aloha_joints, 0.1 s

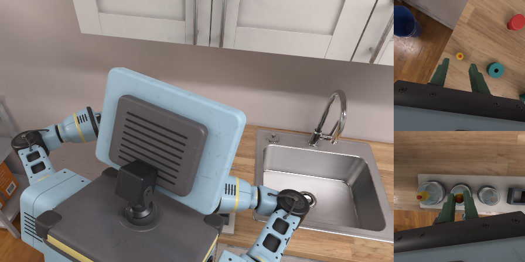R joints 98 15 -85 130 -115 95 81, 323 18 82, 27 17 -95, 52 -85 0, 18. L joints 85 69 -67 110 -115 87 72, 493 416 68, 27 17 -95, 54 -84 1, 41. Torso joints 468. Base. Camera -195 -261 1040, 64 31 -70, 45 -89 2
[1.482, 1.198, -1.171, 1.917, -2.013, 1.526, 1.256, 0.37, 1.704, 0.257, -1.485, 2.270, -2.016, 1.665, 1.408, 0.16, 0.468, 0.000, 0.000, 0.000]

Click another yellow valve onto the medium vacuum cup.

[1.483, 1.198, -1.171, 1.917, -2.013, 1.526, 1.256, 0.37, 1.703, 0.257, -1.487, 2.270, -2.018, 1.664, 1.408, 0.30, 0.468, 0.000, 0.000, 0.000]
